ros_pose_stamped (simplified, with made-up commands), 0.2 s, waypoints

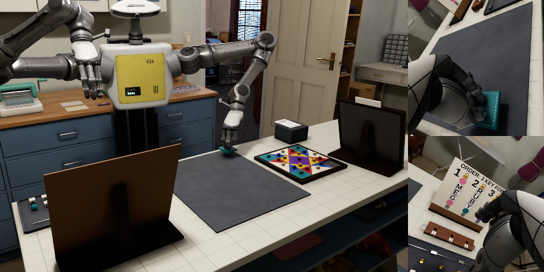R 531 -239 1188, 0 0 -100, 100 0 0, 104, tips 9 -10 133, 25 112 135, 7 113 135, -11 113 131. L 411 296 877, 0 0 -100, -74 67 0, 6, tips 17 -40 134, 26 -63 135, 6 -63 135, -11 -45 63. Base. Camera 1603 -327 1423, -86 37 -35, 39 92 0
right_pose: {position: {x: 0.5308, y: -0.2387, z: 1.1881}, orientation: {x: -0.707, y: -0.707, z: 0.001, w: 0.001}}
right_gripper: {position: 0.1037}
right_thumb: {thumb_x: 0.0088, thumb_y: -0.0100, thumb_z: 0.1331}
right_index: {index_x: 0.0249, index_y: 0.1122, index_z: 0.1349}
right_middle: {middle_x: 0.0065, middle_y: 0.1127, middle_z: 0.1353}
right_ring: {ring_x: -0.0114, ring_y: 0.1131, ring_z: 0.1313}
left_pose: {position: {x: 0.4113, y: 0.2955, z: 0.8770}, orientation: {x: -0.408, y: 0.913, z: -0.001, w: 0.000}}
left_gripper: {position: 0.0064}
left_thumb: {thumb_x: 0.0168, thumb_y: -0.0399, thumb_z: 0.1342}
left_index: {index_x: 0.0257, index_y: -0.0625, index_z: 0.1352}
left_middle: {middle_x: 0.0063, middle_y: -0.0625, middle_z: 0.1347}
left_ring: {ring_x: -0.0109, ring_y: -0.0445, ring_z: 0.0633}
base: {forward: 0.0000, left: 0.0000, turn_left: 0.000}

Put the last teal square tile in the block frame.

right_pose: {position: {x: 0.5308, y: -0.2389, z: 1.1880}, orientation: {x: -0.707, y: -0.707, z: 0.000, w: 0.001}}
left_pose: {position: {x: 0.4366, y: 0.3307, z: 0.8874}, orientation: {x: -0.474, y: 0.880, z: 0.000, w: 0.000}}
left_gripper: {position: 0.0000}
left_thumb: {thumb_x: 0.0168, thumb_y: -0.0459, thumb_z: 0.1322}
left_index: {index_x: 0.0247, index_y: -0.0578, index_z: 0.1335}
left_middle: {middle_x: 0.0062, middle_y: -0.0601, middle_z: 0.1337}
left_ring: {ring_x: -0.0109, ring_y: -0.0449, ring_z: 0.0613}
